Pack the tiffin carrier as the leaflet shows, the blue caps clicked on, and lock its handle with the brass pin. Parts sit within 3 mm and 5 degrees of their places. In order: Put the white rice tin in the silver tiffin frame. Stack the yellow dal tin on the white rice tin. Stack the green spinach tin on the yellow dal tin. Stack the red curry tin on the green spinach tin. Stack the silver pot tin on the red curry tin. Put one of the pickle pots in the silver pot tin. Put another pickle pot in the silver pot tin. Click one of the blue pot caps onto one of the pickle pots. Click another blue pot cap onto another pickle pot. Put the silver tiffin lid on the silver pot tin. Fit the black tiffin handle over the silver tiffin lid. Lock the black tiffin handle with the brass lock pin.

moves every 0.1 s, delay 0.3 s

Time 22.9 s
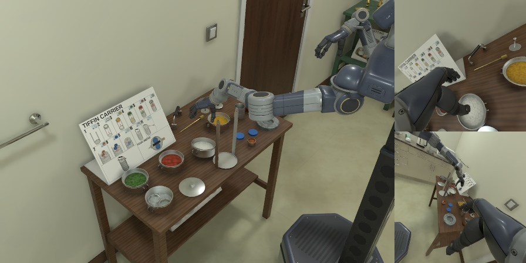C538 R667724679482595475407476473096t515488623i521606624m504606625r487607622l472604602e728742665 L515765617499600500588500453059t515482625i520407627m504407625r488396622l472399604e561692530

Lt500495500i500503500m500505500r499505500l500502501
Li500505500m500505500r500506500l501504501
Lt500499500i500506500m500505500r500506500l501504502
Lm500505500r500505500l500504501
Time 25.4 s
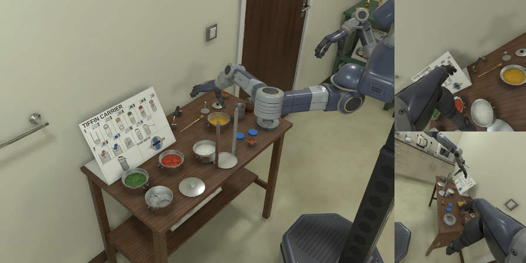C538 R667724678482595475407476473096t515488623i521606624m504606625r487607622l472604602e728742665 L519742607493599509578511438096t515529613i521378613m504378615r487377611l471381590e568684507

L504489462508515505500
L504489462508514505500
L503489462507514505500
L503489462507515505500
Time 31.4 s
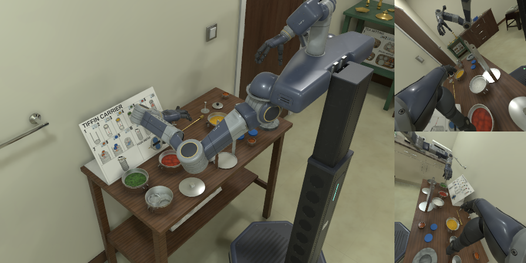C538 R592724665483595475407476473096t515488623i521606624m504606625r487607622l472604602e653742651 L486759575521596518427528437096t515529613i521378613m504378615r487377611l471381590e499718493

L523518518498517504500e491501529
L523517518499517504500
L524518518499517504500
L524518518498517504500
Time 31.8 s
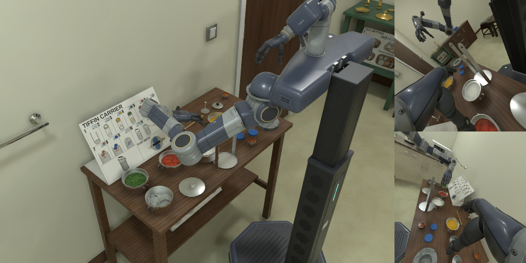C538 R592724665483595475407476473096t515488623i521606624m504606625r487607622l472604602e653742651 L496767583519598509411521459096t515529613i521378613m504378615r487377611l471381590e495719505

L524518517498518504500
L523518517498518504500e498499537
L522522516499517503500e500499537
L519526514499516503500
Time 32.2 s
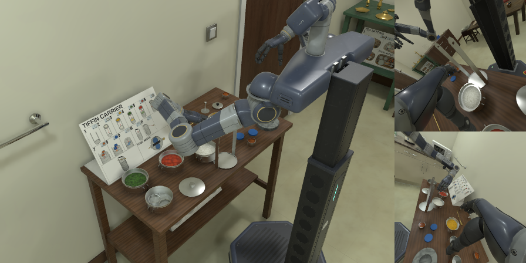C538 R592724665483595475407476473096t515488623i521606624m504606625r487607622l472604602e653742651 L506776591515599502402515484096t515529613i521378613m504378615r487377611l471381590e493721520

L513525509499511503500
L506521503500506502500
L502512500
L500503499501501500500
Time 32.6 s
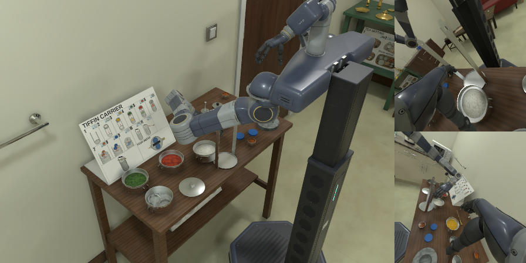C538 R592724665483595475407476473096t515488623i521606624m504606625r487607622l472604602e653742651 L515786598510599496401510509096t515529613i521378613m504378615r487377611l471381590e494722534

hold
hold
hold
hold
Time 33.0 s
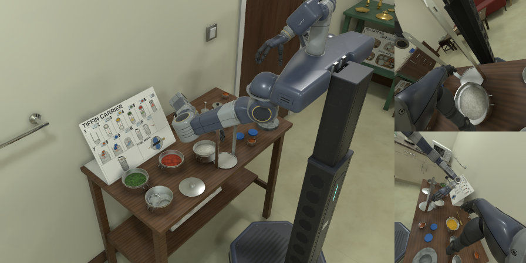C538 R592724665483595475407476473096t515488623i521606624m504606625r487607622l472604602e653742651 L515791599509600496401509513096t515529613i521378613m504378615r487377611l471381590e495723536

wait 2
L500499498
hold
L500500499
L500500499
L499503499
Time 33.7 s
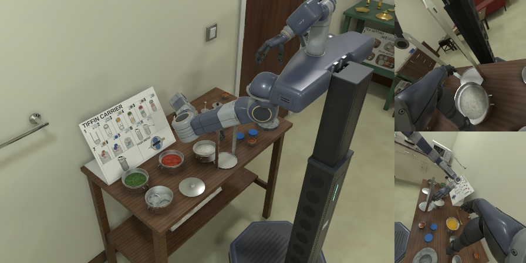C538 R592724665483595475407476473096t515488623i521606624m504606625r487607622l472604602e653742651 L515791598509600496401509512096t515529613i521378613m504378615r487377611l471381590e495723535

L498510499
L498518499
L497524500499501500500
L498524500e506505512
L500520499
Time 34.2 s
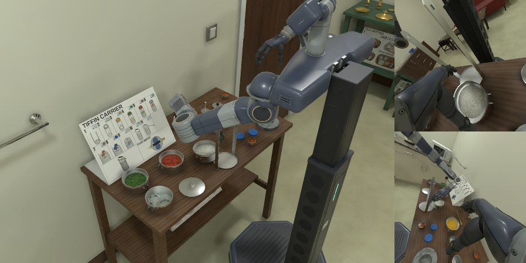C538 R592724665483595475407476473096t515488623i521606624m504606625r487607622l472604602e653742651 L514794599509600496401509512096t515529613i521378613m504378615r487377611l471381590e496725537

L500515499
L500511499
L500507499
hold
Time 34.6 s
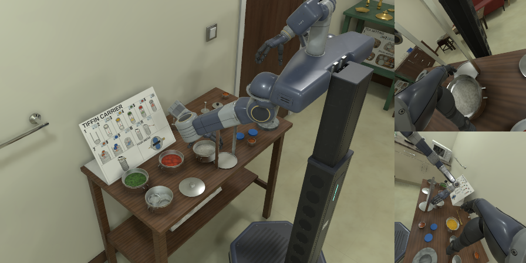C538 R592724665483595474407476473096t515488623i521606624m504606625r487607622l472604602e653742651 L514804599509599495401510513096t515529613i521378613m504378615r487377611l471381590e499728541

hold
Lt500496503i500504503m500504503r500505503l501504504
Lt500495503i500505504m500505504r500506504l501505505
Li500505504m500505504r500505504l500505505
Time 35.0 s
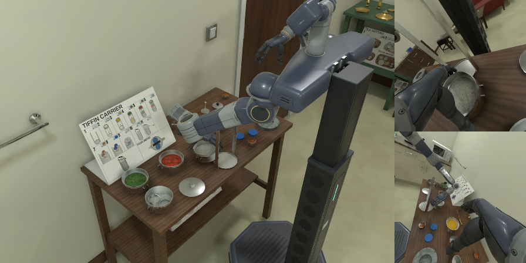C538 R592724665483595475407476473096t515488623i521606624m504606625r487607622l472604602e653742651 L513807599509599495401509513096t515529613i521378613m504378615r487377611l471381590e499729541

Li500506504m500505504r500504503l500505504
Lt500498501i500506504m500505503r500505503l500505504
Lt500498502i500506504m500506504r500506503l500505503
Lt500497502i500501500m500506503r500505503l500505503
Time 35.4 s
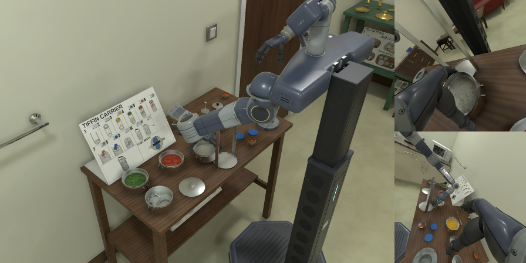C538 R592724665483595475407476473096t515488623i521606624m504606625r487607622l472604602e653742651 L513807599509599495401509513096t515524616i521384618m504384620r487383616l472387596e499728541

Lt500496503m500506503r500504503l500505503
Lt500495502m500506502r500504502l500504503
Lt500498501i500501500m500501500r500505502
Lt500490503i500505502m500504500
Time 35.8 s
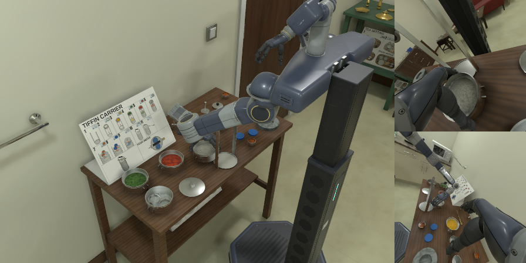C538 R592724665482595475407476473096t515488623i521606624m504606625r487607622l472604602e653742651 L513807599509599495401509513096t515521618i521387620m504390624r487389620l472394600e499728541

Lt500481505i500510504m500507501
Lt500475505i499513504m500511501r500505501
Lm500512502r500504501
L502500498t499479504i499513504r501505501
Lm500513502r501507502
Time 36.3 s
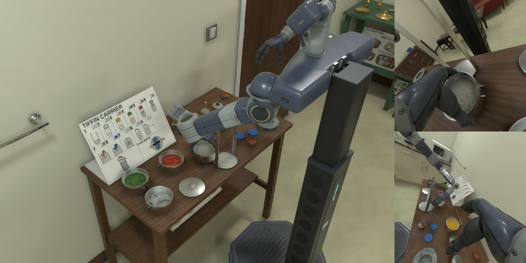C538 R592724665483595474407476473096t515488623i521606624m504606625r487607622l472604602e653742651 L513807599509600495401509513096t516515621i521388620m504390624r487393621l472396603e499728541

Lt498480503
L501499499500499500500
L501493499500494500500
L501485498500488500500t496481503m501514502r501506502
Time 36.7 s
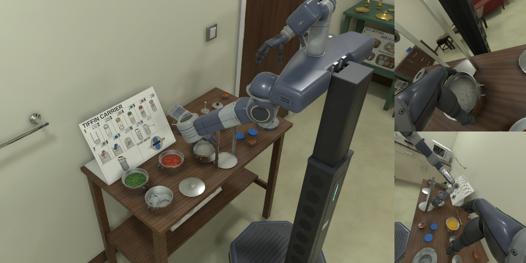C538 R592724665483595475407476473096t515488623i521606624m504606625r487607622l472604602e653742651 L513806599508600495401509513096t516515621i521389620m504390624r487393621l472397603e499728541

L500479498500484501500
L500475499500483501500t494482503i500514505e493494475
L500474499500482500500e494493475
L500475499500482500500r502508502e496495475
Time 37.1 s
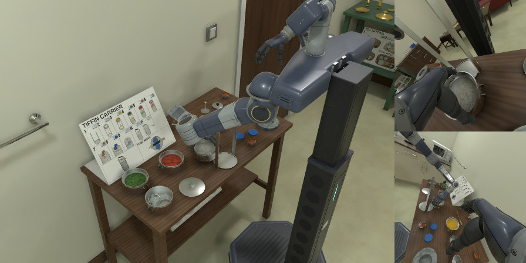C538 R592724665483595474407476473096t515488623i521606624m504606625r487607622l472604602e653742651 L514803599508600496400508501096t517514622i521388620m504389624r487392621l472397603e497728534

L501475499500482500500e498497475
L501475499500482500500e498496476
L500475499500481500500e499495477
L500476498500482501500t496483502m501515502r501509502e500495478
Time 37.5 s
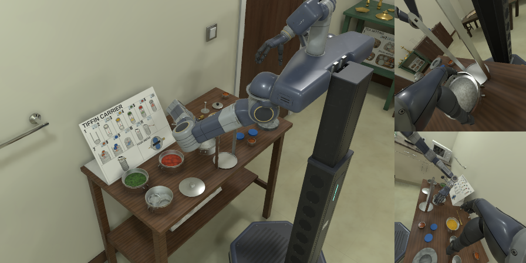C538 R592724665483595475407476473096t515488623i521606624m504606625r487607622l472604602e653742651 L513792599508600498404507473096t515514622i522389621m504389624r487392621l472397603e496726522

L501476498500482501500e500494479
L501475499500482500500e500493480
L501475499500482500500e500493482
L501476499500482501500e500492483
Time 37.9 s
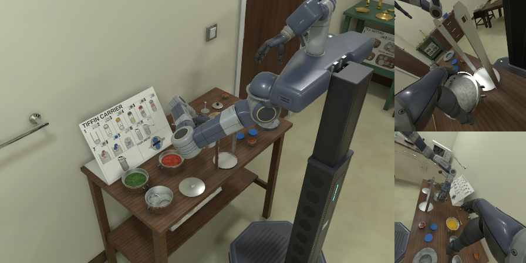C538 R592724665483595474407476473096t515488623i521606624m504606625r487607622l472604602e653742651 L513782599507600499415506447096t515514622i522388621m504389624r487392621l472397603e495723511

L501476499500482501500e500490484
L501475499500482500500
L501475499500481500500
L501475499499481500500t496485502i498515504m502516502
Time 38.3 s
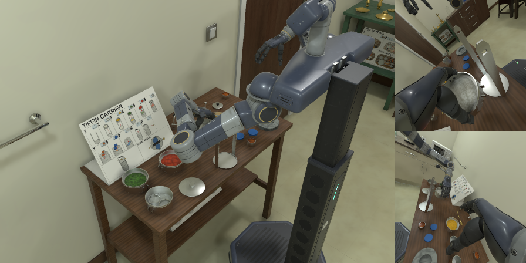C538 R592724665483595474407476473096t515488623i521606624m504606625r487607622l472604602e653742651 L513771599506600501433505426096t515513622i522388621m504388624r487392621l472397603e495720503

L501476499499482501500
L500476499500482501500e497482492
L501475499500482500500
L501475499500482500500
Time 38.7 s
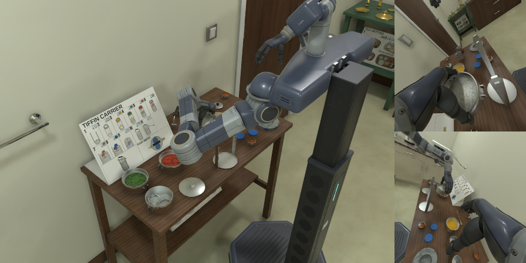C538 R592724665483595475407476473096t515488623i521606624m504606625r487607622l472604602e653742651 L513761599505600502457504410096t515513622i522388621m504388624r487392621l472397603e495714498

L501476499500482501500
L501476499500482501500
L501475499500482500500
L502476499499482500500
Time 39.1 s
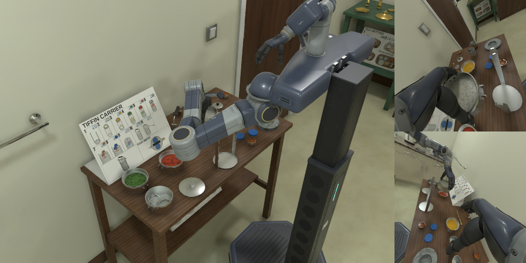C538 R592724665483595474407476473096t515488623i521606624m504606625r487607622l472604602e653742651 L513750599504600503484504401096t515513622i522389620m504388624r487392621l472397603e494707495

L502477499499481501500t497486502m501517502r502510503
L503478499500481501500e494479512
L506481498500482500500e494480512
L509486497499482500500
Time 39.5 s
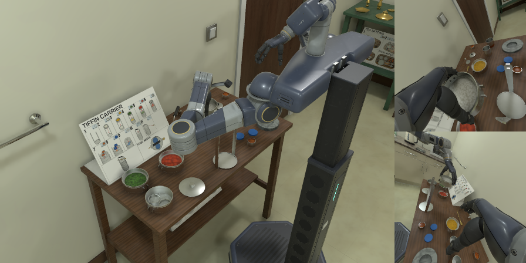C538 R592724665483595475407476473096t515488623i521606624m504606625r487607622l472604602e653742651 L513740598502600503512502401096t515513622i522389620m504388624r487392621l472397603e492699497

L513490497499482500500
L516493496500482500500
L518496495500482500500
L519499494499481500500
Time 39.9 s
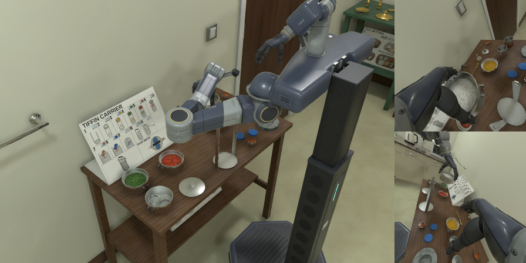C538 R592724665483595475407476473096t515488623i521606624m504606625r487607622l472604602e653742651 L516733598500600502539502408096t516514622i521389620m504389624r488392622l472397603e489691504

L520500493499481500500
L520500494499482500500e499485544
L521500494499482500500e502480546
L521500494499482499500e507473545
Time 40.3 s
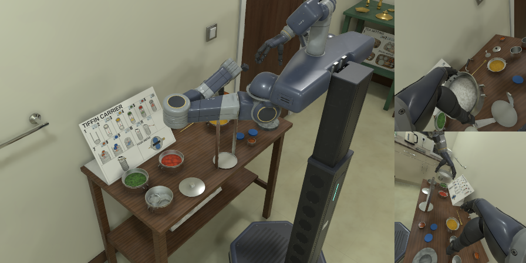C538 R592724665483595475407476473096t515488623i521606624m504606625r487607622l472604602e653742651 L524732596500600502564502423096t516514622i521389620m504389624r488392622l472397603e487686519

L520500494499482499500e513467543
L519500494499482500500e517464541
L516503494499484500500e517472534
L511505496500488500500t495485502m502517502r502511502e512488525
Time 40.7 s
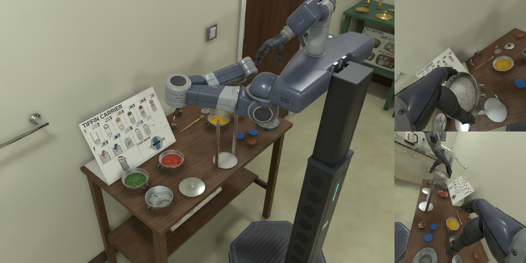C538 R592724665483595475407476473096t515488623i521606624m504606625r487607622l472604602e653742651 L533733594500600501582500443096t516514622i521389620m504389624r488392622l472397603e490675539

L505504497500493500500e506498513
hold
hold
hold
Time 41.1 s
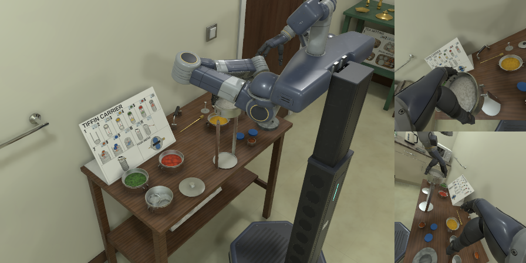C538 R592724665482595475407476473096t515488623i521606624m504606625r487607622l472604602e653742651 L539735592500600501593501462096t516514622i521389621m504389624r488392622l472397603e495668551

hold
hold
L502499499
hold
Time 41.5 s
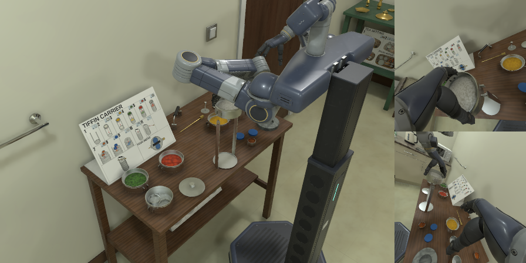C538 R592724665483595475407476473096t515488623i521606624m504606625r487607622l472604602e653742651 L539735592500600500593500463096t516514622i522389621m504389624r488392621l472397603e495668551

hold
hold
L500505498501501500500
L499511498502501500500
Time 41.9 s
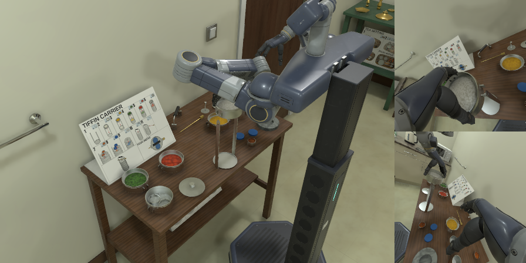C538 R592724665482595474407476473096t515488623i521606624m504606625r487607622l472604602e653742651 L539735592500600500593500463096t516514622i522389621m504389624r488392621l472397603e496668551

L500516498
L500519498
L501520498e501509508
L501522498e501510508
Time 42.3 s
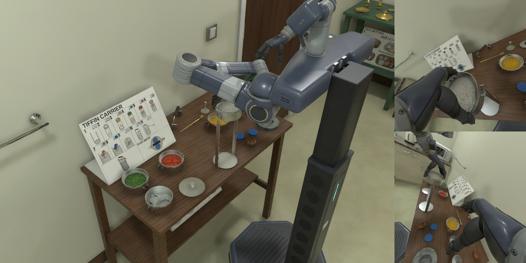C538 R592724665482595475407476473096t515488623i521606624m504606625r487607622l472604602e653742651 L539740592500600502593501462096t516514622i522389621m504389624r488392621l472397603e495671552

L500529499e502516510
L500537499e503522512
L500543498e504527513
L501547498e504530513
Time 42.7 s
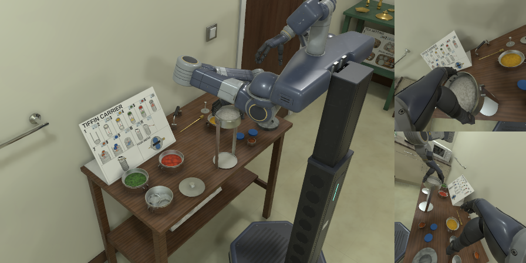C538 R592724665482595475407476473096t515488623i521606624m504606625r487607622l472604602e653742651 L539751592500600502593501462096t516514622i522389621m504389624r488392621l472397603e495676556

L501548499e505531513
L500548498
L500547498e502544497
L500547498e500555484
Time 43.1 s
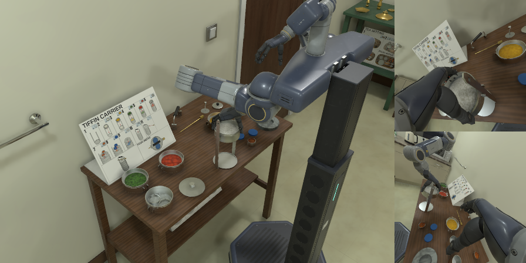C538 R592724665483595475407476473096t515488623i521606624m504606625r487607622l472604602e653742651 L539773592500600502592501462096t516514622i522389621m504389624r488392621l472397603e497690562

L500545498e501554478
L500540498e504544480
L500528499e504531483
L500517499
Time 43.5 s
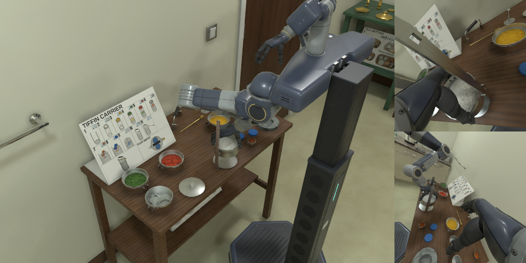C538 R592724665483595475407476473096t515488623i521606624m504606625r487607622l472604602e653742651 L539795592500600502592501462096t516514622i522389621m504389624r488392621l472397603e498712558

L500510499
L500507499
L501503499
hold
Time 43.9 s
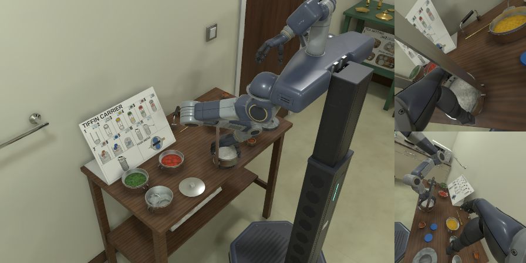C538 R592724665482595475407476473096t515488623i521606624m504606625r487607622l472604602e653742651 L539805592500600502592501462096t516514622i522389621m504389624r488392621l472397603e500721553

hold
L500500499t497492502i499506503m501508502r501505502
Lt499500500i500500501m500500501r500500501
Lt500501499i500499499m500499499r500499499l500498499
Lt500502499i500499499m500498498r500498498l500497498
Lt500503498i500498497m500497497r500497497l500496497
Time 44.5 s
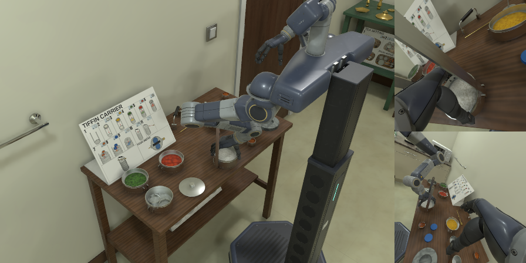C538 R592724665482595474407476473096t515488623i521606624m504606625r487607622l472604602e653742651 L539806592500600502592501462096t516515622i522387620m504388624r488391621l472397603e500722553

Lt500507497i500492494m500492494r500489493l500492494
Lt500510493i499491493m500492493r500489492l500491493
Lt504508495i499495497m500495495
Lt499504496i500500501r500497498l499493494
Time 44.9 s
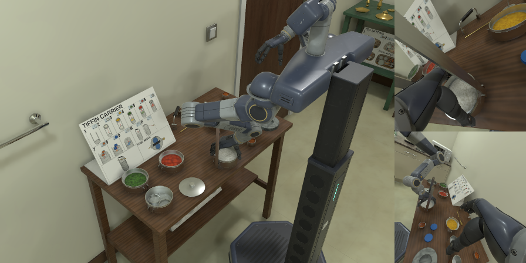C538 R592724665483595474407476473096t515488623i521606624m504606625r487607622l472604602e653742651 L539806592500600502592501462096t516518620i522385618m504385621r488388619l472395602e500722553

Lt498501499l499493494
L500495499i500501501l499494495
L500487499
L500477499
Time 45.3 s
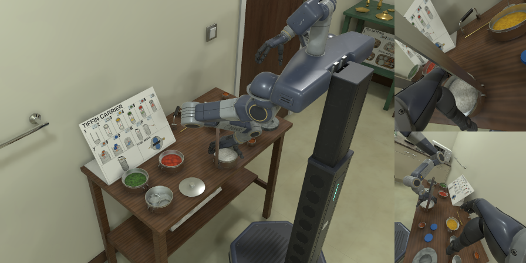C538 R592724665482595474407476473096t515488623i521606624m504606625r487607622l472604602e653742651 L539806592500600502592501462096t517527614i521378614m504378615r488378612l472386595e500722553

L501468498e493485500
L501460499e492480501
L500454499e492478499
L500450499e492478498
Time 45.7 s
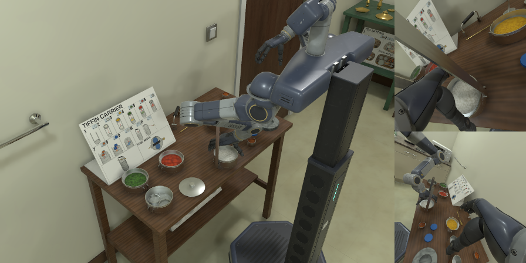C538 R592724665482595474407476473096t515488623i521606624m504606625r487607622l472604602e653742651 L539798592500600502593501462096t515527614i521379615m504378615r488378612l472382592e498718553

L500449499e493479498
L500449499e495471503
L500450499e496453509
Re500500500 L500450499e499440510
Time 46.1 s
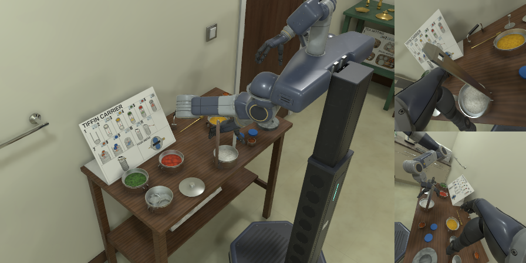C538 R592724665482595474407476473096t515488623i521606624m504606625r487607622l472604602e653742651 L539777592500600502593501462096t515527614i521379615m504378615r488378612l472382592e494708552

L501449499e502434504
L501449499e507432496
L501451499e506441487
L500458498e504462483
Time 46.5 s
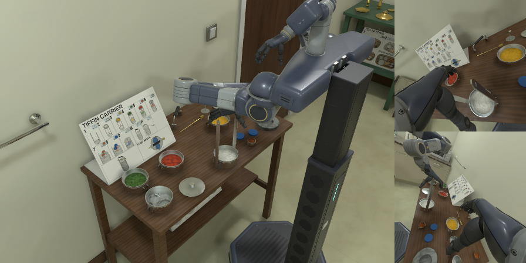C538 R592724665482595474407476473096t515488623i521606624m504606625r487607622l472604602e653742651 L539755592500600502593501462096t515527614i521379615m504378615r488378612l472382592e494684555

L500469498
L500482499500500500500
L499493500
hold
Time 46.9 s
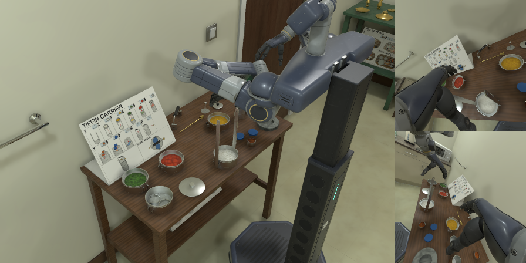C538 R592724665482595474407475473096t515488623i521606624m504606625r487607622l472604602e653742651 L539735592499600502592501462096t515527614i521379615m504378615r488378612l472382592e496665550

hold
L501499498
hold
hold
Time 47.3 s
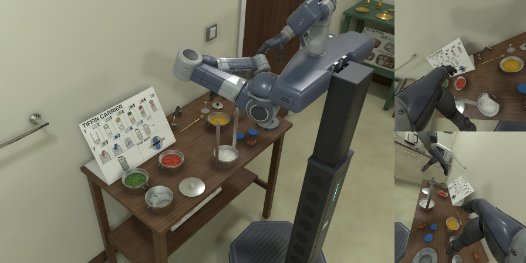C538 R592724665483595474407476473096t515488623i521606624m504606625r487607622l472604602e653742651 L539732592499600502592501462096t515527614i521379615m504378615r488378612l472382592e496665549

L500500499
hold
L499500499
L499500499
hold
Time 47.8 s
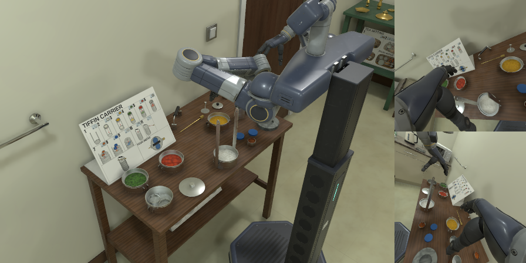C538 R592724665482595475407476473096t515488623i521606624m504606625r487607622l472604602e653742651 L539732592499600502592501462096t515527614i521379615m504378615r488378612l472382592e496665549

hold
Rt500499500i500502500
Rt500493497i500508496m500504498r500502499
Rt500485492i500515492m500513493r500509495l500505497
Rt501480487i500520487m500516489r500517489l499509494
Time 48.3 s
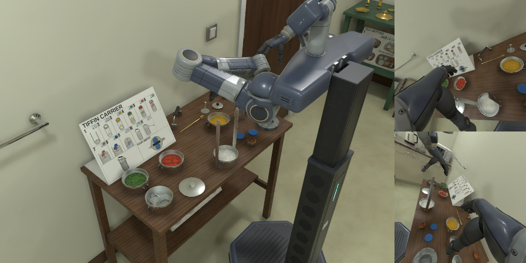C538 R592724665482595474407476473096t515488623i521606624m504606625r487607622l472604602e653742651 L539732592500600502592501462096t515527614i521379615m504378615r488378612l472382592e496665549

Rt500483486i500518485m500515488r500518487l498516486
Ri500511489m500511490r500511492l498516485
Rm500508494r500508493
Ri500502498
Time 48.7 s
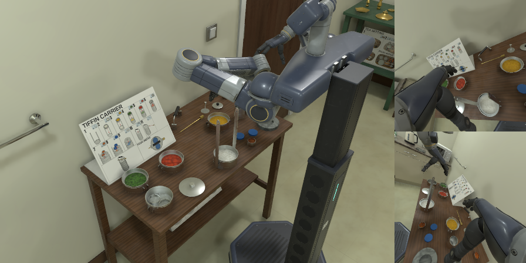C538 R592724665482595474407476473096t516468612i521625613m504623614r487623611l471613596e653742651 L539732592499600502592501462096t515527614i521379615m504378615r488378612l472382592e496665549

Rl499503497
R496503498500503500500t500505505i500495505m500495505r500495504l501496505 L500494498
R490510497501507499500i500495504r500495504l501496505e506504494 L500485498500502501500
R483517496502511497500i500494505m500494505r500495504e513505490 L496475494501504502500e494504485
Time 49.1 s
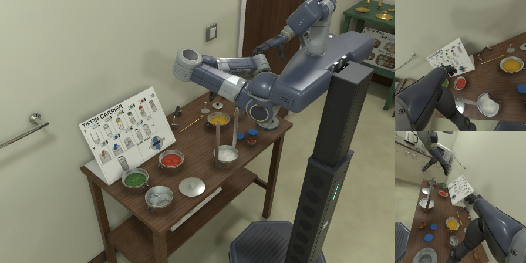C538 R592724665482595475407476473096t515464606i521630607m504630608r487631605l470624585e653742651 L539732592499600502592501462096t515527614i521379615m504378615r488378612l472382592e496665549

R478521495502515497500t500503503i500496503r500497503l501499501e511507486 L490466488502507503500e487514474
R475523495502517497500m500498501e502513483 L481465481503511505500e483521460
R474524495503518497500t500501500m500498501e494516482 L473472475504514506500e484527443
R474525495503518497500t500506503i500495503m500497501e491517482 L469480471504515506500e487534425
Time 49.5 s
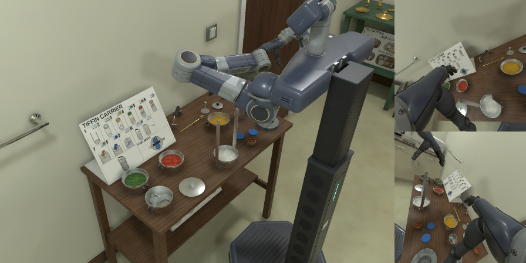C538 R585731664482596479403479488096t515469611i521623613m504624614r487625610l471620589e657744647 L536721590497600504590504456096t515527614i521379615m504378615r488378612l472382592e493666542

R474525495503517497500t500501500i500499500m500499500e490517482 L468485470504515506500
R475525495503517497500t500505503i500497501m500499500 L468490470505515507500
R475524496502517497500t500498499i500503498m500502499e482517480 L467494470506515507500
R475524496502518497500e481515481 L467497469506515506500
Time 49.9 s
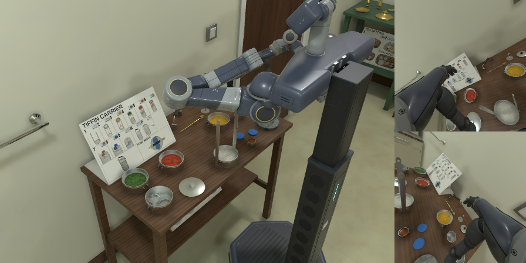C538 R573743663483598487402485514096t515473614i521619615m504621615r487624611l471620590e653751639 L523711579490599511577515438096t515527614i521379615m504378615r488378612l472382592e488681511

R475525496502518497500e485512484 L466500469506515506500
R475526497502517497500i500501500 L467504470506515506500
R475526498501517497500 L468508471507515506500e562575499
R475526498501517497500 L469514473507515505500e552564517
